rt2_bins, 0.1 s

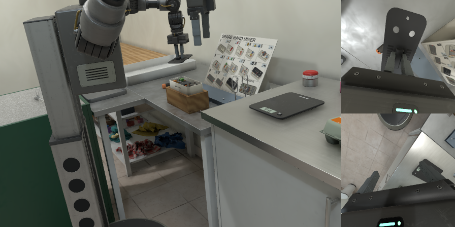R 381 -259 399, 0 0 -100, 46 89 0, 110. L 453 587 174, 1 1 -100, 82 -57 0, 17. Base. Camera 133 -1268 568, 11 93 -36, 98 -17 -12

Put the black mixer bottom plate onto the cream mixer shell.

0 128 128 128 128 128 128 0 125 109 128 128 128 95 255 128 128 128
